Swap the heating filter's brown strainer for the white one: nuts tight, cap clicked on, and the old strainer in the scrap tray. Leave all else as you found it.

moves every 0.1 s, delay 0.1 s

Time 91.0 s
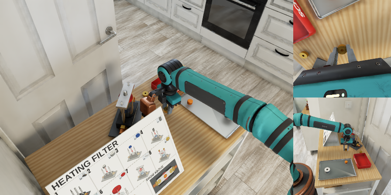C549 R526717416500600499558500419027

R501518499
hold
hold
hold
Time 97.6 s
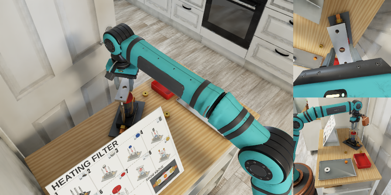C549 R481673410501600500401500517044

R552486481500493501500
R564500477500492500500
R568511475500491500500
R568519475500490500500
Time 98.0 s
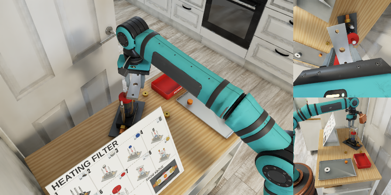C549 R495666405500600500401500510044

R567524475500489500500
R566528475500488500500
R565530476500488500500
R563534477500488500500
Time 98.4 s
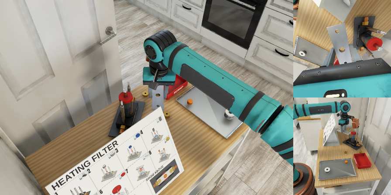C549 R516674398500600500400500499044

R562536478500488500500
R559540478501488499500
R558542479501488499500
R555546479501489499500
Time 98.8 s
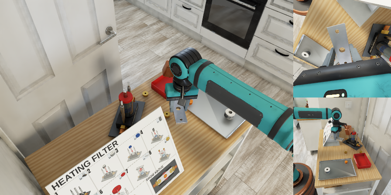C549 R536686391500600500401499485044

R552549480500489500500
R547553482500490500500
R541557484500491500500
R531556488500493500500
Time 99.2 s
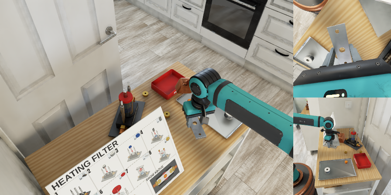C549 R553702386500600500404500473044

R521551491500494500500
R511540495
R505530497
R502518498
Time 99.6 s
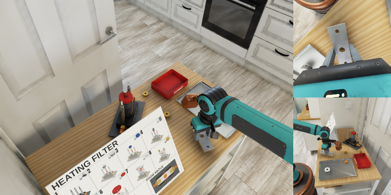C549 R561719383500600500406500466044

R501508499
hold
hold
hold
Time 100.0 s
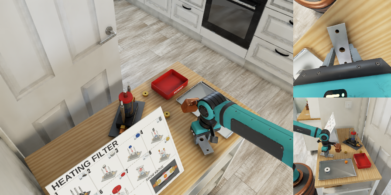C549 R562724383500600500406500465044

hold
hold
R500499499
R499499499
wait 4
R501500500500500500514
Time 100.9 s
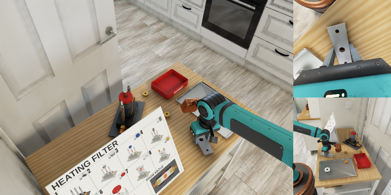C549 R562724382500600500406500465044

hold
hold
hold
R500495499
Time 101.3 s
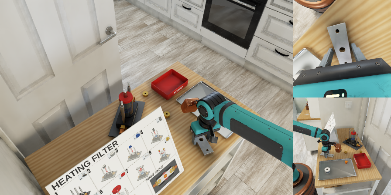C549 R562725383500600500406500465058

R500487499
R497474500
R490459503500502500500
R480447507500504500500
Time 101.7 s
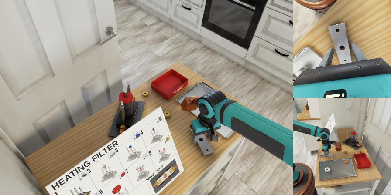C549 R561720383500600500406500465058

R470442511500507500500
R462443514500508500514
R455446516500509500500
R451449517500510500500
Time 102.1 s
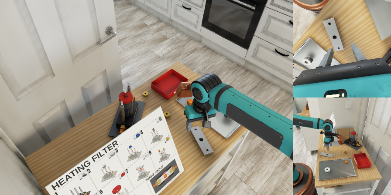C549 R552702386500600500404500472058

R449451518500511500500
R447453518500511500500
R446455519500512500500
R444457520500512500500
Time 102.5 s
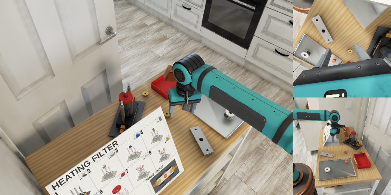C549 R535687392500600501401500484072

R443459520500512501500
R442461521500512501500
R441463521500512501500
R439466522500511500500
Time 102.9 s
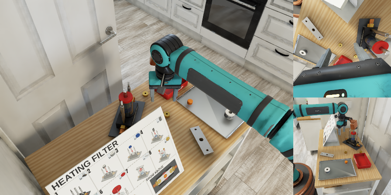C549 R517674398500600501400500497072

R437471523499511500500
R436478523499510500500
R437489523500509500500
R442503521500508500500
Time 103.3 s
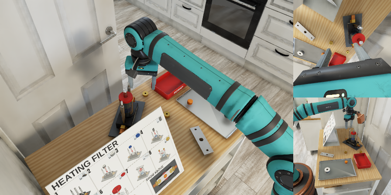C549 R496665405500600500400500509072

R455521516500507501500
R470536511500505501500
R485546505
R495548502
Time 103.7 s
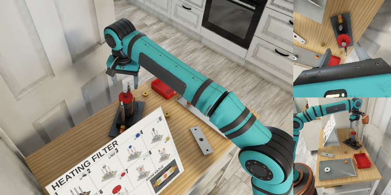C549 R481671409500600500401500516072

R499547501
R501539500
R502524500
R502511499
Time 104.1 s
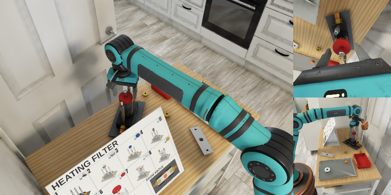C549 R480686410500600500401500517072

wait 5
R502498500
hold
hold
hold
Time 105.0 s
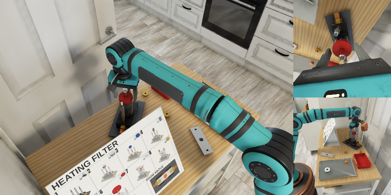C549 R481688410500600500401500517072

R501498500500500500472
hold
hold
hold
R502497499
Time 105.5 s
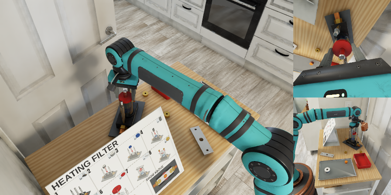C549 R481688410500600500401500517057

R502487499
R502473499
R501457500
R502447500
R506447498500501500500
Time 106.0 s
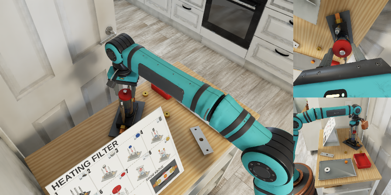C549 R481682410500600500401500517057

R513454495500503500500
R527473490500506500500
R540494485500508500500
R549515482500510500500
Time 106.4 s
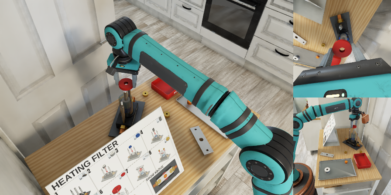C549 R483668409500600501402500518057

R552530481500512500500
R551540482500514500500
R549547483500515500500
R545551483500516500500
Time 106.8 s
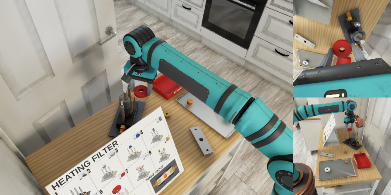C549 R499674404500600500405500532057

R542554484500516499500
R538556486500516499500
R535559487500515499500
R530561489500514500500
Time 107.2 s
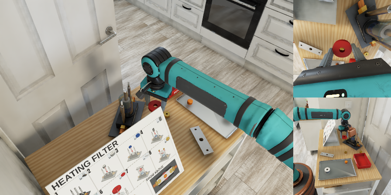C549 R513692399500600500412500548057

R525563490500513500500
R518558493500511500500
R511551496500508500500
R506539498
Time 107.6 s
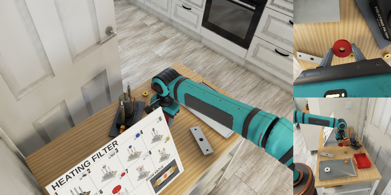C549 R522712396500600500421500561057

R503529499
R502517499
R501508499
R501502499
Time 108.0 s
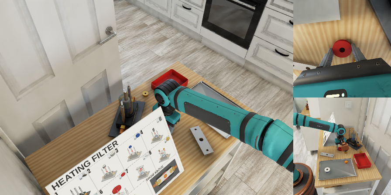C549 R523724396500600500423500564057

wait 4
R500499499
R500500499
hold
hold
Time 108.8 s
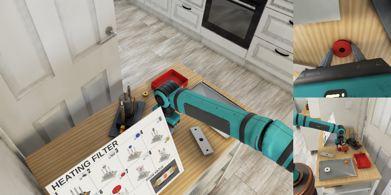C549 R523724396500600500423500564057

R501500499500500500515
hold
hold
hold
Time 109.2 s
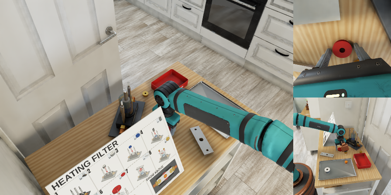C549 R523725396500600500423500564072

R501498500
R501491500
R501481500
R499463498500498500500
R496446497500495500500
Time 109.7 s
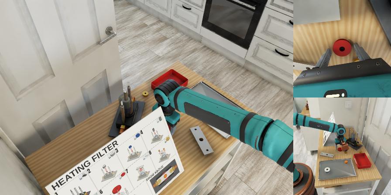C549 R523722396500600500423500564072

R491434496500491500500
R485429497500488500500
R478429500500486500500
R471431503500484500500
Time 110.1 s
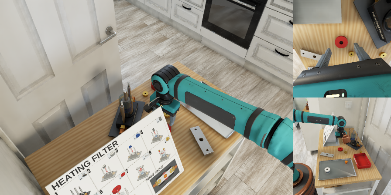C549 R519702395500600500417500556072

R464435508500483500500
R458440512500483500500
R453446517500483500500
R448452522500483500500
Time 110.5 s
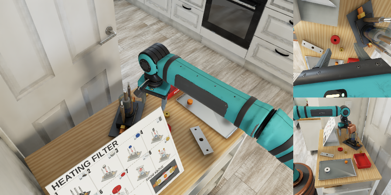C549 R508681397501600501408500540072

R444462526499484501500
R442472530499485501500
R448490528499488501500
R459508523500491500500
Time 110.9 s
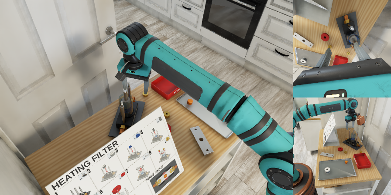C549 R490669405500600500403500523072

R475526514
R489538507
R497544502
R501546500
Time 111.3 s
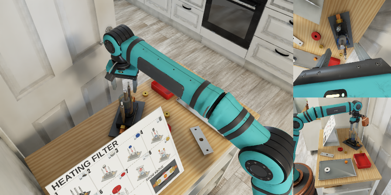C549 R481677410501600500401501517072

R501545500
R501541500
R501529500
hold
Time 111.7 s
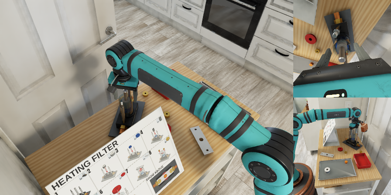C549 R481692410501600500401501517072

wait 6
R502498500
hold
hold
hold
R501499499500500500472
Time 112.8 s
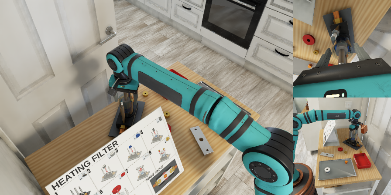C549 R481694410500600500401500517072

hold
hold
hold
R502498500
R502485500
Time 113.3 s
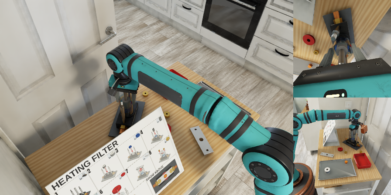C549 R481694410501600500401501517057

R502469500
R501449499
R501437499
R501430499
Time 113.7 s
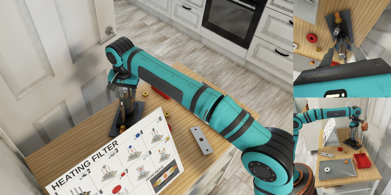C549 R481685410500600500402500517057

R502429500
R502430500
R502435500
R511448500
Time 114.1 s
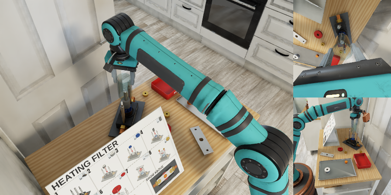C549 R481663410500600500402500517057

R523463500500501500500
R541482498500503500500
R557494495500504501500
R566506490500506500500
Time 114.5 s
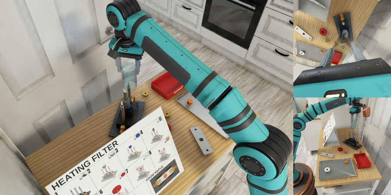C549 R488652410500600500402500519057

R570513485500507500500
R567519479500508500500
R564523474500508500500
R560526468500509500500
